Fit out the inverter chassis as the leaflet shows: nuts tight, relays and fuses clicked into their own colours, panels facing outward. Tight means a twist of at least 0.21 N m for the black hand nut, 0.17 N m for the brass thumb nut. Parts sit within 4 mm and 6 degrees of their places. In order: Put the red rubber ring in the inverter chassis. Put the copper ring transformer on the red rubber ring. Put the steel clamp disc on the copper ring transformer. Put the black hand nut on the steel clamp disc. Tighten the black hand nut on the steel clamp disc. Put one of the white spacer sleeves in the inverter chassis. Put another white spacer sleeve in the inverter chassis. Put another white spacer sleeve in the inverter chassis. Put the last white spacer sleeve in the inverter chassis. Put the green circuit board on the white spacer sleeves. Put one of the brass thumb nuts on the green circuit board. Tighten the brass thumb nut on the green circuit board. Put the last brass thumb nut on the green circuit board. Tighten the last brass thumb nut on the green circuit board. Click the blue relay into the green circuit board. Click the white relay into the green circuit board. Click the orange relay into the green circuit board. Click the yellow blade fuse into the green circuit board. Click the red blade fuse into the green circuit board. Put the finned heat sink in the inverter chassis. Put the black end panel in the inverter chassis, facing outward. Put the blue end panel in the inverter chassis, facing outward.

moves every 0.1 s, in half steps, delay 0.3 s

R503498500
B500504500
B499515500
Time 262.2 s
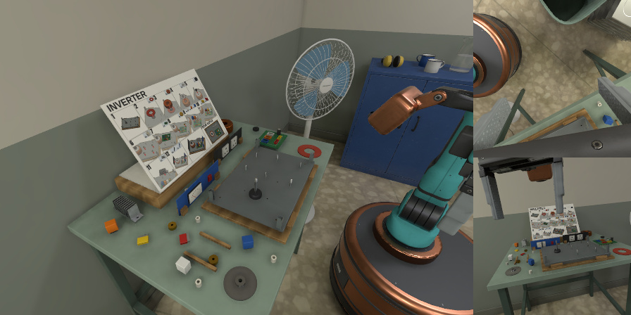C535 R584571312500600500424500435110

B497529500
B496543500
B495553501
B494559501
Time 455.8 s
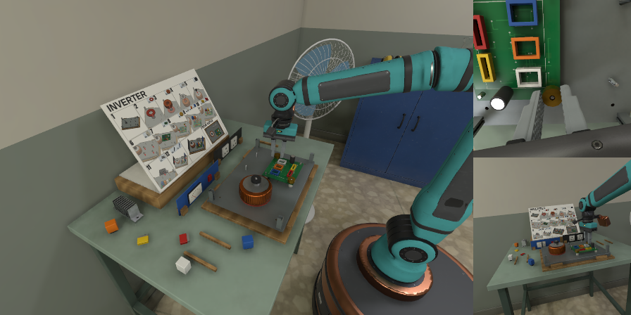C535 R537628431499600500413500549022

R504496501498626499500
R504496501498606499500
R504496501498570499500
hold
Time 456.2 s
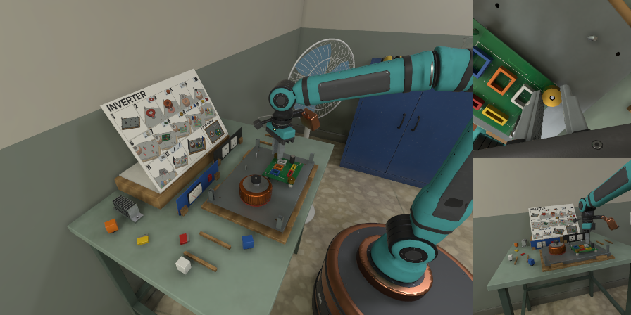C535 R537628431499600500476500597022

hold
hold
hold
R503498500500500500500
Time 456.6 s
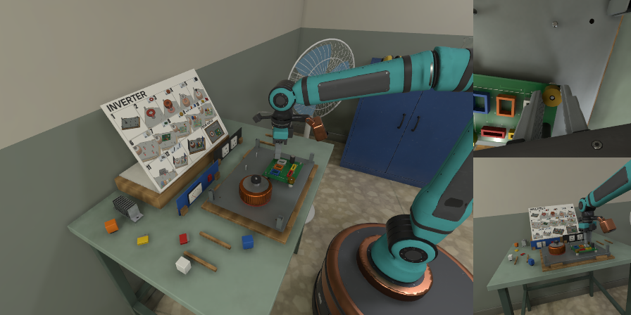C535 R537628431500600500515500599022

hold
hold
hold
R503498500500500500500
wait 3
R503498500500494500514
R503496500500468500509
R506496500500436500500
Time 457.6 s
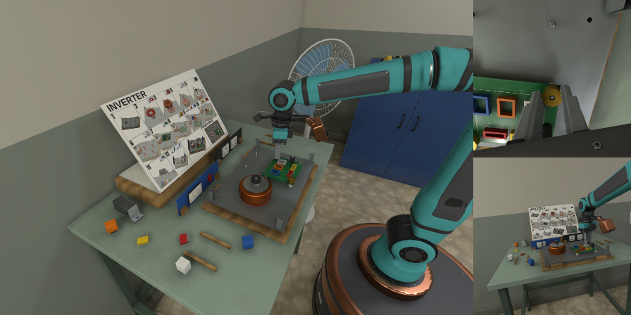C535 R537628431500600500516500599022

R506496500500402500500
R503496500500378500500
R503498500500364500500
R501498498500360500500
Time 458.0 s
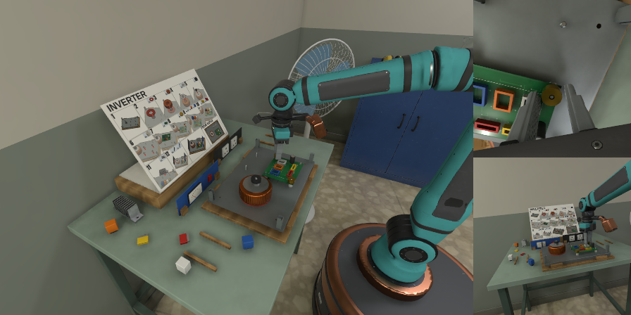C535 R538628431500600500487500599031

R503498500502358501500
R501498498502358501500
R503498500502358501500
R501498498502360501500
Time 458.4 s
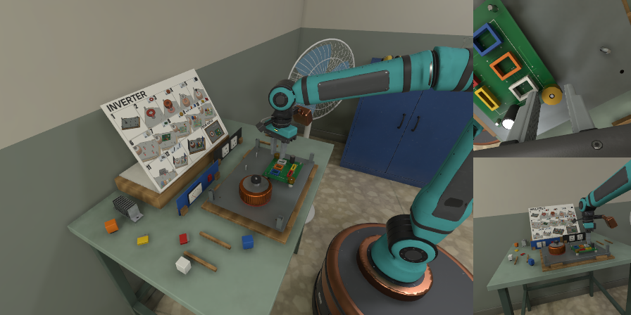C535 R538628431500600499420501560031

R503498500502360501500
R503496500500358500500
R503496500500358500500
R501498498499358502500
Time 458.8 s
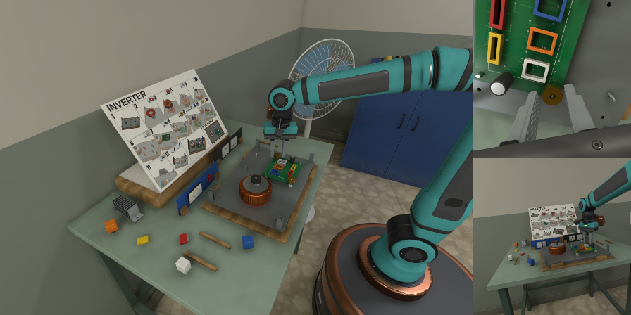C535 R538628431500600500402500482031

R501498498499360502500
R503498500499358502500
R502498501499358502500
R502498501499358502500
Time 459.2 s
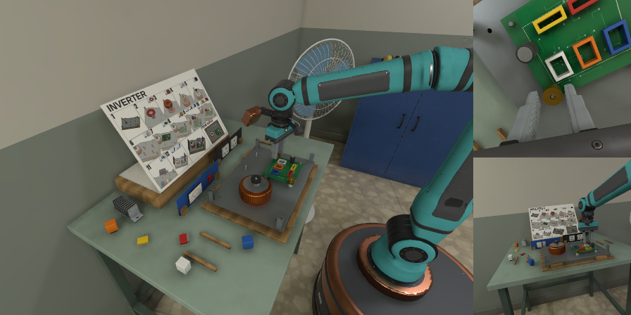C535 R538628431501600500447500415031

R503498500500360500500
R503498500500360500500
R501496498500358500500
R501496498500358500500
